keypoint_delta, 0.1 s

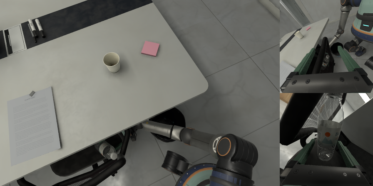R -232 954 71, -82 -6 -57, -40 -66 63, 80. L -182 621 -127, 54 41 74, 66 35 -67, 80. Camera 1470, -4 93 37, 100 4 0

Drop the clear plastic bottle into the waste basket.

R494499496501501501501501501 L500500500
